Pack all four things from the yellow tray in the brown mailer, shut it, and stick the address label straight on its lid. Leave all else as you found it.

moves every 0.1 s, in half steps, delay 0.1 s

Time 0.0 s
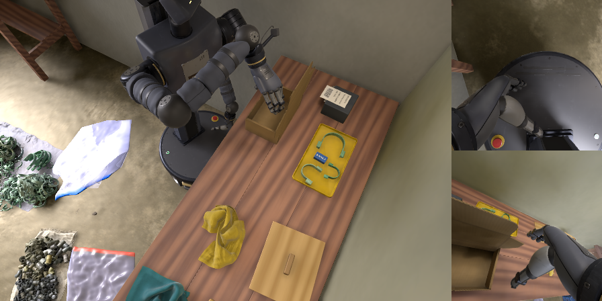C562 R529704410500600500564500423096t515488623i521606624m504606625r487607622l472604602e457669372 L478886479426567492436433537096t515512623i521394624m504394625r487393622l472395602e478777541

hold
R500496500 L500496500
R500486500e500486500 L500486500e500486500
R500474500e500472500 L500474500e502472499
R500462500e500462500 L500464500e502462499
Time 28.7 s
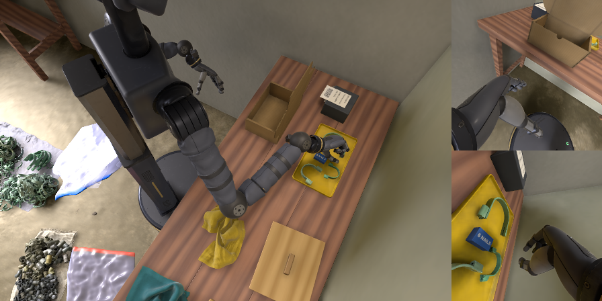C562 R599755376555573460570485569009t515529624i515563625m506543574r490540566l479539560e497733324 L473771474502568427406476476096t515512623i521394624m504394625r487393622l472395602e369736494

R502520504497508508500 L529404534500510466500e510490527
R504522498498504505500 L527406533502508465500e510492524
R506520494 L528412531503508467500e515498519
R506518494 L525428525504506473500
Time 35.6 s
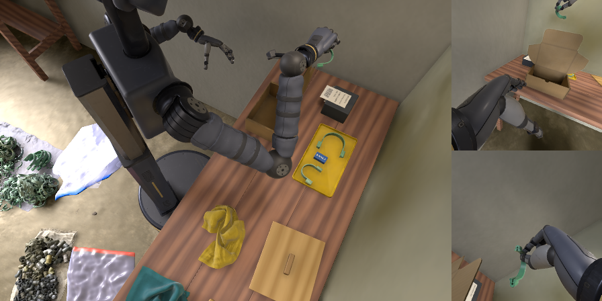C562 R574676439563571531531440574000t516540624i516553626m506545565r490542557l478541552e533715351 L484741485521566428402514485096t515512623i521394624m504394625r487393622l472395602e375734502

R420540549491496500500
R425558537489496501500
R433576524487498500500
R446588513485500501500
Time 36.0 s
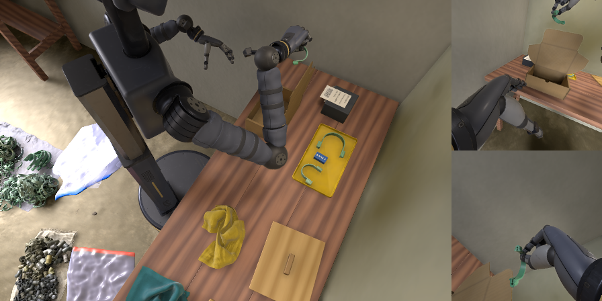C562 R557687449562573527529446579000t516540624i516553626m506545565r490542557l478541552e531719361 L484741485521566428402514485096t515512623i521394624m504394625r487393622l472395602e375734502

R461596503483500502500
R471600493481500503500
R481602485480500504500
R488602481478500505500
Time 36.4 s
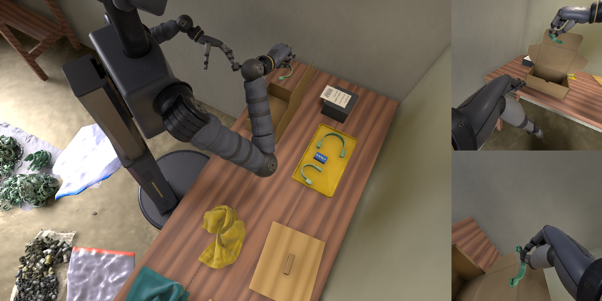C562 R548708449561577517530458585000t516540624i516553626m506545565r490542557l478541552e523728358 L484741485521566428402514485096t515512623i521394624m504394625r487393622l472395602e375734502

R498602479476502506500
R501602477474504507500
R506602477472504506500
R508596477472504506500
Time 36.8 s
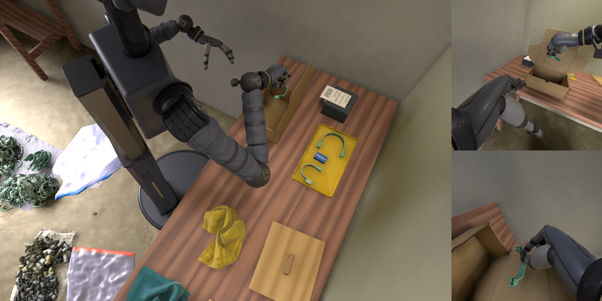C562 R548731443558582500533476591000t516540624i516553626m506545565r490542557l478541552e517732350 L484741485521566428402514485096t515512623i521394624m504394625r487393622l472395602e375734502

R508578485480504504500
R504556491488502502500
R501528497
hold
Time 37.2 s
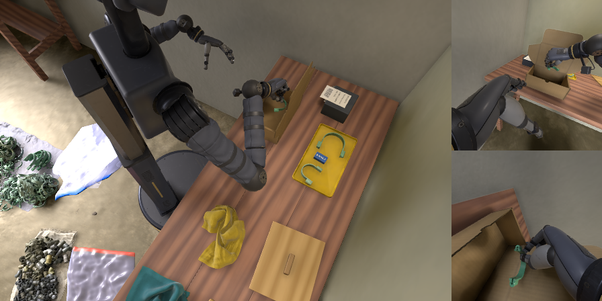C562 R549747440556582488536490593000t516540624i516553626m506545565r490542557l478541552e514734347 L484741485521566428402514485096t515512623i521394624m504394625r487393622l472395602e375734502

hold
hold
R500500500
R500504500
R500520500
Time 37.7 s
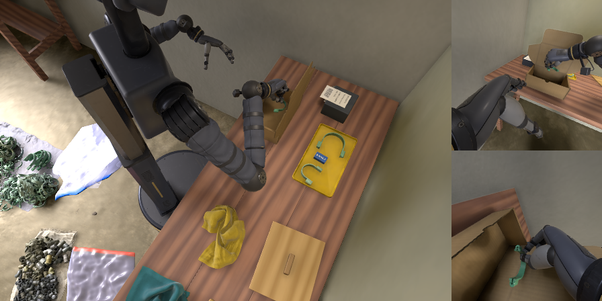C562 R549747440556582488536489593000t516540624i516553626m506545565r490542557l478541552e514734347 L484741485521566428402514485096t515512623i521394624m504394625r487393622l472395602e375734502

R500540500
R500564500
R500578500
R500570500
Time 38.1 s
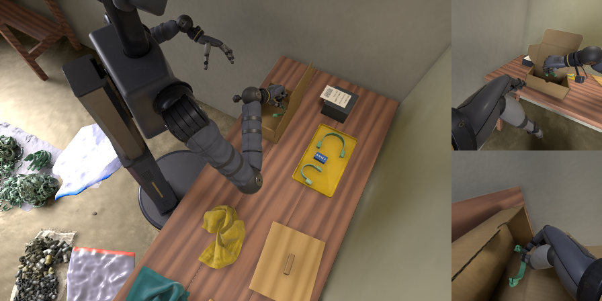C562 R549758440555582488536490593000t516540624i516553626m506545565r490542557l478541552e511735345 L484741485521566428402514485096t515512623i521394624m504394625r487393622l472395602e375734502

R500554500
R500538500
R499528498
R499526498
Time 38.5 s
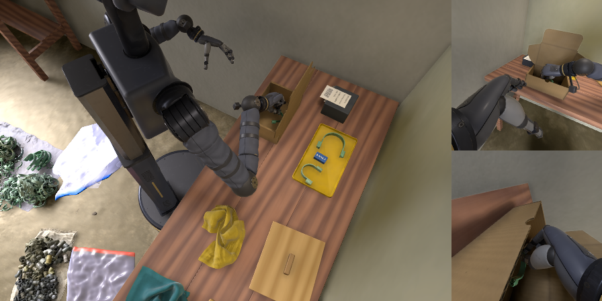C562 R549769440556582488536490593000t516540624i516553626m506545565r490542557l478541552e506738344 L484741485521566428402514485096t515512623i521394624m504394625r487393622l472395602e375734502

R500522500e498500501
R500514500e503498501
Rt500507498
hold
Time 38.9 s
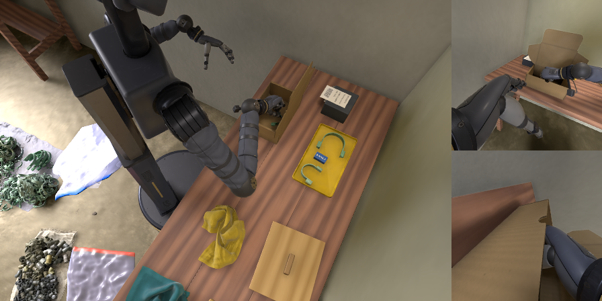C562 R549774440556582488536490593000t516540624i516553626m506545565r490542557l478541552e506738343 L484741485521566428402514485096t515512623i521394624m504394625r487393622l472395602e375734502

hold
Rt501503499i501496499
Rt501500500i500499500
Rt501498500i500501500
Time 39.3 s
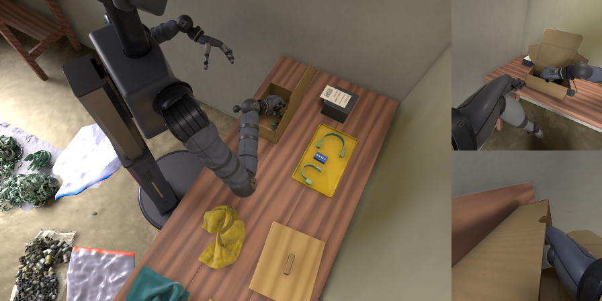C562 R549773440556582488536489593000t515540625i516554626m506545565r490542557l478541552e506738343 L484741485521566428402514485096t515512623i521394624m504394625r487393622l472395602e375734502

Rt500497500i499503500
Rt500496500i500504500
Rt500493500i499512500m500499502r500500502l500500502
Rt500493499i498515500m500499505l500500503
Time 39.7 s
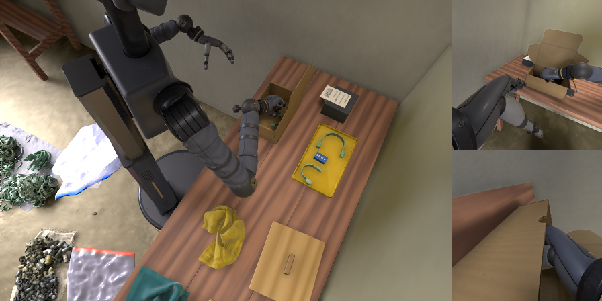C562 R549773440556582488536489593000t515536625i516553626m506545565r490542557l478541552e506738343 L484741485521566428402514485096t515512623i521394624m504394625r487393622l472395602e375734502

Rt500495500i499509499m500500506r500499506l500500503
Ri499503499l500500503
Rm500501503r500500503l501498503
Rt500501500m500500502r500500502l501498503
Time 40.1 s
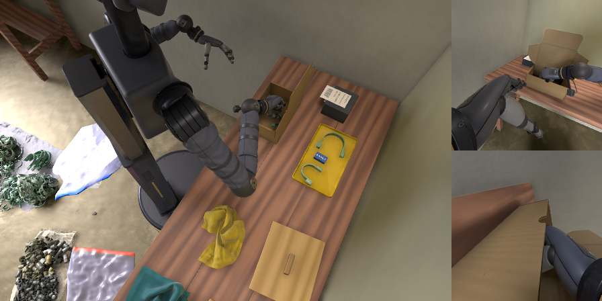C562 R549773440556582488536489593009t515530625i515564626m506544571r490541563l478540557e506738343 L484741485521566428402514485096t515512623i521394624m504394625r487393622l472395602e375734502

Ri500499500m500500502r500500502l501499503
Rm500500502
Rm500500502
Rr500499501
R500490500t500498500i500501500m500499501
R500472500
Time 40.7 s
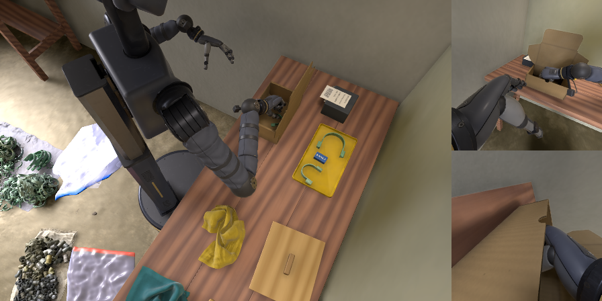C562 R549773440556582488536490593008t515531625i515564626m507544574r490540566l479539560e506738343 L484741485521566428402514485096t515512623i521394624m504394625r487393622l472395602e375734502

R500446500500502500500
R500420500
R496402502500498500500
R494394506502492499500
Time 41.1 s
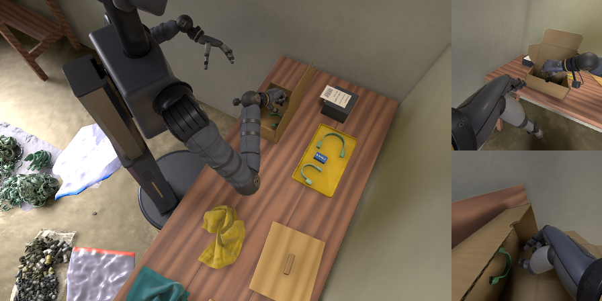C562 R549759440556582488536489593010t515529625i515564626m507543574r490540566l479539560e509737344 L484741485521566428402514485096t515512623i521394624m504394625r487393622l472395602e375734502

R491392509502488499500
R491392509502486499500e547468520
R494392510501484497500
R499392507501484497500
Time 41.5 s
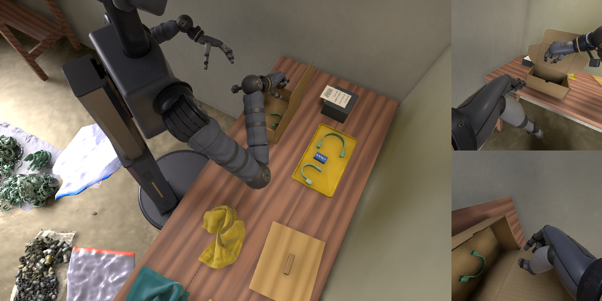C562 R547735442557582495527487595010t515529625i515564626m507543574r490540566l479539560e517731348 L484741485521566428402514485096t515512623i521394624m504394625r487393622l472395602e375734502

R506392503502486499500
R513392500502486499500
R521394493502486499500
R531398486502486499500
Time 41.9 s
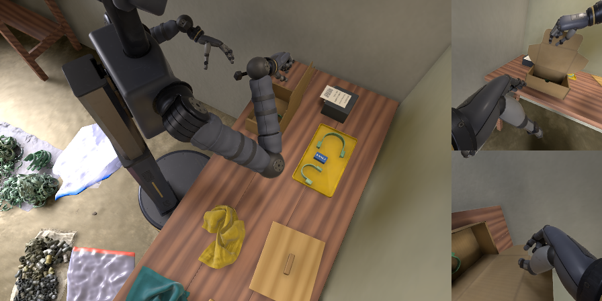C562 R549711443559581502515486598010t515529625i515564626m507543574r490540566l479539560e528722354 L484741485521566428402514485096t515512623i521394624m504394625r487393622l472395602e375734502

R545406478503486501500
R560420468503486501500
R572448457502488499500
R582486445502488499500
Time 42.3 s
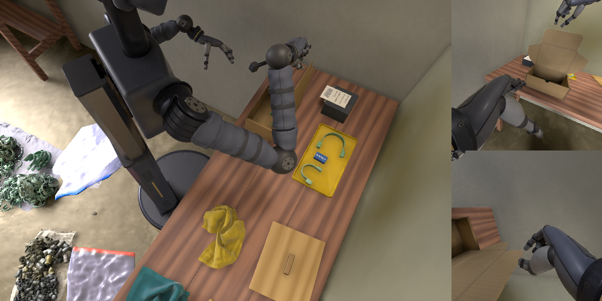C562 R560692438559580510505485599010t515529625i515564626m507543574r490540566l479539560e536710353 L484741485521566428402514485096t515512623i521394624m504394625r487393622l472395602e375734502

R581526444501488502500
R573556446501488502500
R563574453502488499500
R555584458500490500500e458528450
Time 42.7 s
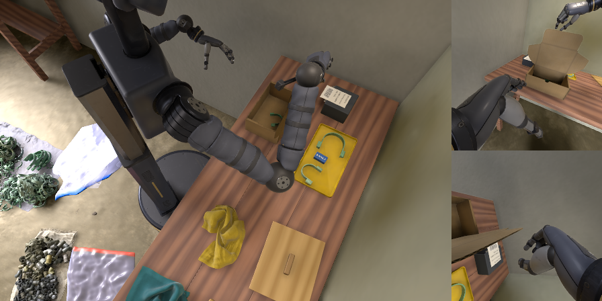C562 R577699426556581516496484599010t515529625i515564626m507543574r490540566l479539560e532709338 L484741485521566428402514485096t515512623i521394624m504394625r487393622l472395602e375734502

R547592461501492502500
R540596465501490502500
R537598467498490501500
R534600471498492501500
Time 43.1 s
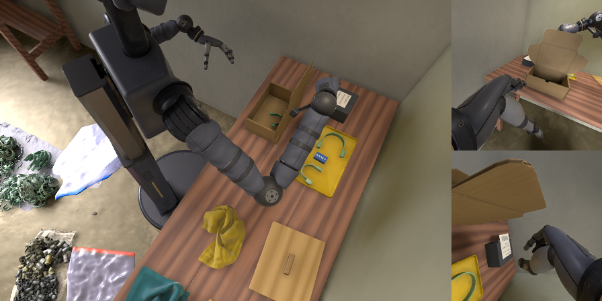C562 R587719418554582521488483598010t515529625i515564626m507543574r490540566l479539560e523715328 L484741485521566428402514485096t515512623i521394624m504394625r487393622l472395602e375734502

R532602474499492503500
R528602476499492503500
R525602480501492502500
R524604485500492504500
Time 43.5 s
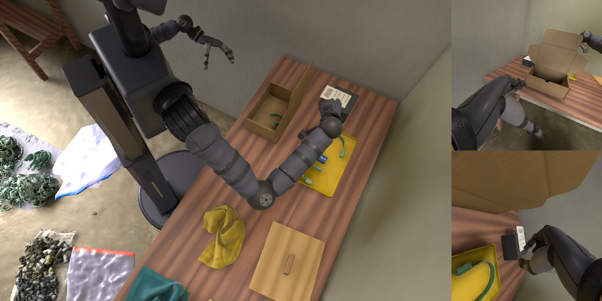C562 R594742412551583524482483597010t515529625i515564626m507543574r490540566l479539560e518719327 L484741485521566428402514485096t515512623i521394624m504394625r487393622l472395602e375734502

R523590492499494503500
R521566500
R514540504
R505516504
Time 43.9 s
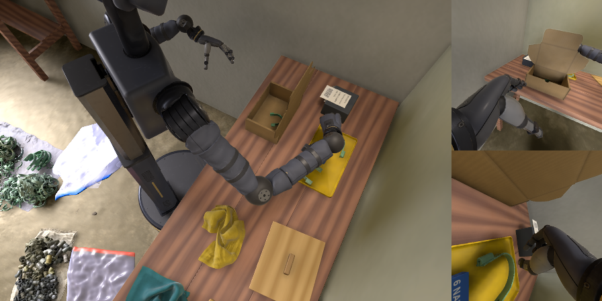C562 R599760411549583526479482596010t515529625i515564626m507543574r490540566l479539560e517724332 L484741485521566428402514485096t515512623i521394624m504394625r487393622l472395602e375734502

hold
hold
R504518503
R508538507500498500500
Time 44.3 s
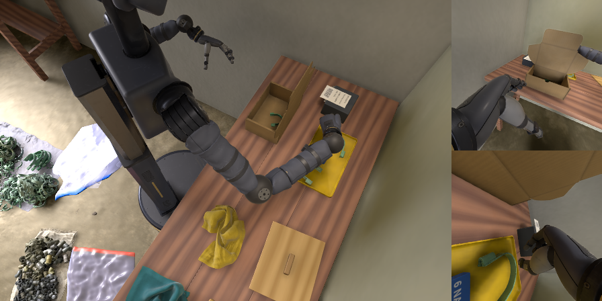C562 R599761411549583526479483596010t515529625i515564626m507543574r490540566l479539560e517725334 L484741485521566428402514485096t515512623i521394624m504394625r487393622l472395602e375734502

R507542510
R506536506
R504530503
R503526501
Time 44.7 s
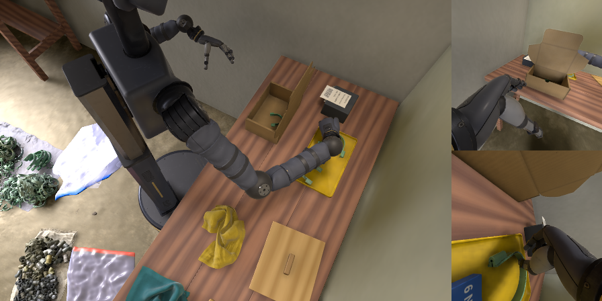C562 R601770413549583526478483596010t515529625i515564626m507543574r490540566l479539560e517727338 L484741485521566428402514485096t515512623i521394624m504394625r487393622l472395602e375734502

R501516502
hold
hold
Rt501506500i501494500
hold
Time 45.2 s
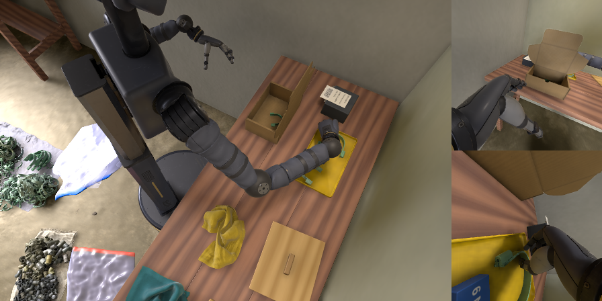C562 R601773413549583526478483596010t514529624i515564626m507543574r490540566l479539560e517728340 L484741485521566428402514485096t515512623i521394624m504394625r487393622l472395602e375734502

hold
Rt501505500i500494500
R500500500t501505500i500495500
Rt501505500i501494500
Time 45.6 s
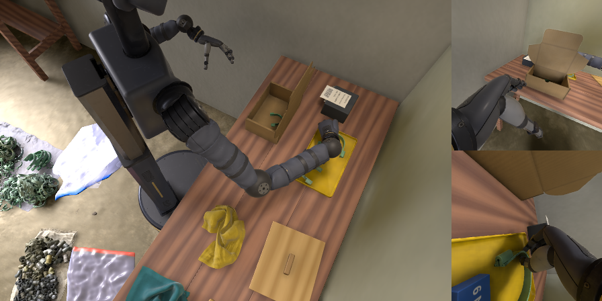C562 R601773413549583526479483596001t514535624i516558626m507543574r490540566l479539560e517728340 L484741485521566428402514485096t515512623i521394624m504394625r487393622l472395602e375734502

Rt501505500i501494500
Rt500505500
Rt500504498i500495498
Rt501508497i501492497m500500497r500500497l500500498
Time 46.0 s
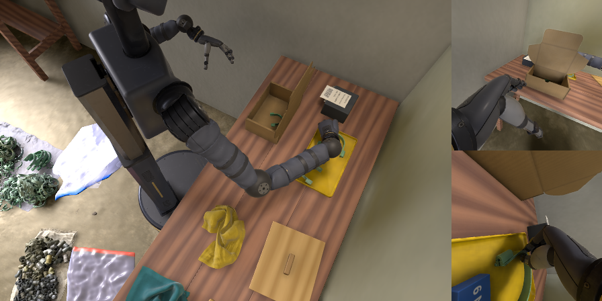C562 R601773413549583526479483596000t515538625i517553626m507543574r490540566l479539560e517728340 L484741485521566428402514485096t515512623i521394624m504394625r487393622l472395602e375734502

Rt501507497i501494498l501500497
Ri500498499m500500497r500500497
Rm500500497r500500497l501500498
Rm500500497l500500498
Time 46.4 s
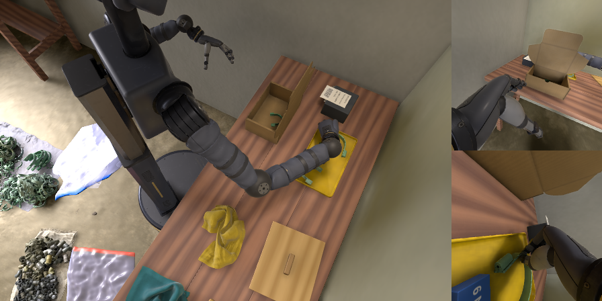C562 R601773413549583526479483596000t515537625i517551625m507543571r490540563l479539557e517728340 L484741485521566428402514485096t515512623i521394624m504394625r487393622l472395602e375734502

Rm500500497r500501498
hold
Rm500501498r500501499l500501499
R499488498t501506498i500499499r500501499
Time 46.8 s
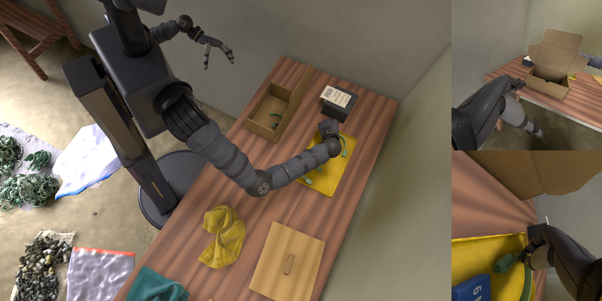C562 R601773413549583526479483596000t515537625i517551625m507543568r490541561l479539555e517728340 L484741485521566428402514485096t515512623i521394624m504394625r487393622l472395602e375734502

R498466496
R491446487m500500501
R475436470
R468440460
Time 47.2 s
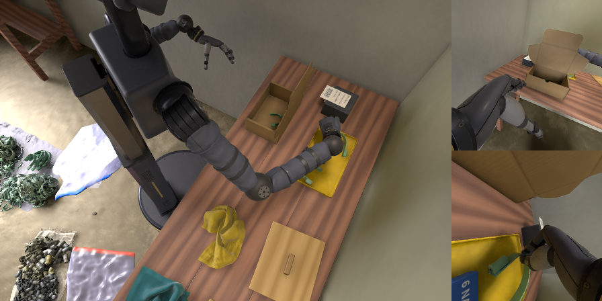C562 R599764411549583526479483596000t515536625i517550625m507544567r490541560l478540555e517727336 L484741485521566428402514485096t515512623i521394624m504394625r487393622l472395602e375734502

R471452463
R481470476
R493488490
hold
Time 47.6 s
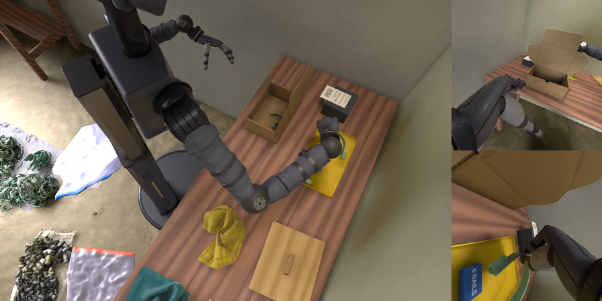C562 R594756404549583526479483596000t515536625i517550625m507544568r490541560l478540555e513723325 L484741485521566428402514485096t515512623i521394624m504394625r487393622l472395602e375734502

hold
hold
R507480512503496496500
R512456527505490493500
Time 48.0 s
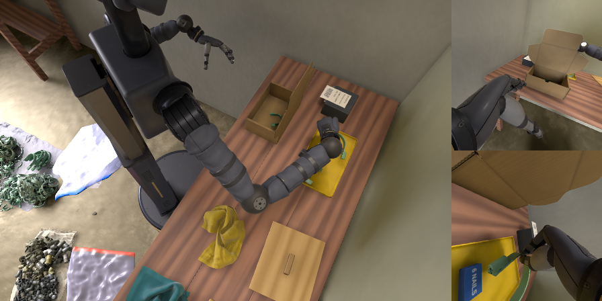C562 R594755404549583526478482596000t515536625i517550625m507544568r490541560l478540555e513723325 L484741485521566428402514485096t515512623i521394624m504394625r487393622l472395602e375734502

R517436541506486490500
R522422550510484488500
R522414554509484486500
R517414554510486488500
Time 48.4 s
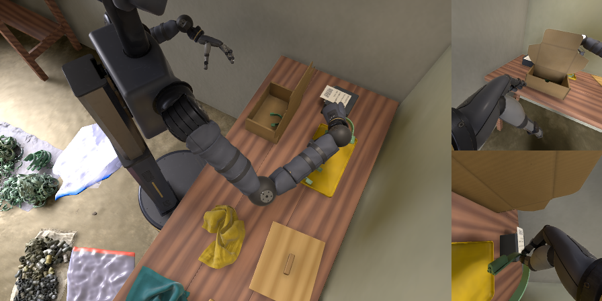C562 R598740414552577537466479592000t515536625i517550625m507544568r490541560l478540555e519721331 L484741485521566428402514485096t515512623i521394624m504394625r487393622l472395602e375734502

R511414555510488488500
R509412556509490491500
R505412556507492492500
R499412557507494492500
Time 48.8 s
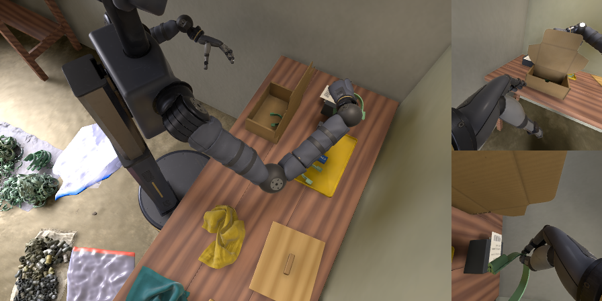C562 R601720427554570546457476587000t515536625i517550625m507544568r490541560l478540555e528717340 L484741485521566428402514485096t515512623i521394624m504394625r487393622l472395602e375734502

R491412557508494494500
R487414557507496496500
R478416557507498496500
R469416557505500497500
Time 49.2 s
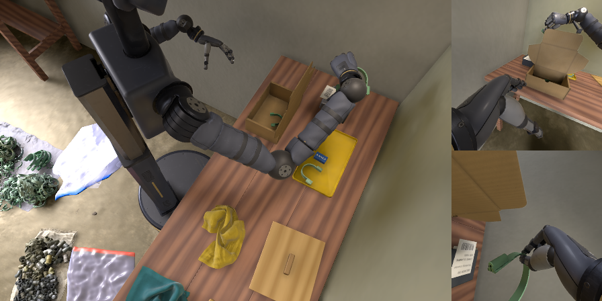C562 R599701440555565552453474584000t515536625i517550625m507544568r490541560l478540555e534711349 L484741485521566428402514485096t515512623i521394624m504394625r487393622l472395602e375734502

R459420555505502497500
R451422553504504500500
R441430551505504502500
R430438548504506503500
